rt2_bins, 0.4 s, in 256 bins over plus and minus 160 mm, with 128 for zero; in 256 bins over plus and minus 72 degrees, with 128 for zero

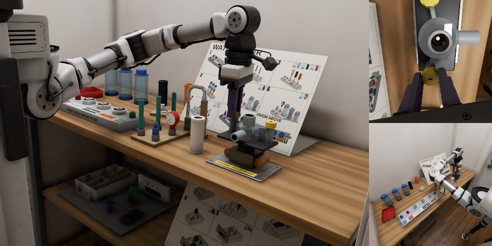R 610 -311 129, 0 1 -100, -98 -22 0, 24. Base. Camera -127 -758 365, 73 61 -31, 65 -76 5

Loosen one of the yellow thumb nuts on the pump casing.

0 128 128 128 128 128 198 222 128 128 128
